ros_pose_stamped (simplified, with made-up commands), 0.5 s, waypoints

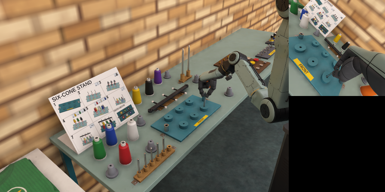R 492 36 934, 7 6 -100, 76 64 9, 0, tips 19 45 148, 22 67 150, 8 53 76, -14 51 67. Base. Camera -505 753 1667, 80 -29 -52, -38 -92 -7
pose: {position: {x: 0.4916, y: 0.0358, z: 0.9341}, orientation: {x: 0.424, y: 0.905, z: 0.040, w: 0.018}}
gripper: {position: 0.0000}
thumb: {thumb_x: 0.0194, thumb_y: 0.0449, thumb_z: 0.1482}
index: {index_x: 0.0219, index_y: 0.0666, index_z: 0.1499}
middle: {middle_x: 0.0081, middle_y: 0.0534, middle_z: 0.0761}
ring: {ring_x: -0.0136, ring_y: 0.0508, ring_z: 0.0673}
base: {forward: 0.0000, left: 0.0000, turn_left: 0.000}

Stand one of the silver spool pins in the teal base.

pose: {position: {x: 0.4924, y: 0.0359, z: 0.9214}, orientation: {x: 0.424, y: 0.905, z: 0.040, w: 0.019}}
thumb: {thumb_x: 0.0205, thumb_y: 0.0538, thumb_z: 0.1456}
index: {index_x: 0.0236, index_y: 0.0582, index_z: 0.1468}
middle: {middle_x: 0.0081, middle_y: 0.0534, middle_z: 0.0759}
ring: {ring_x: -0.0136, ring_y: 0.0505, ring_z: 0.0679}
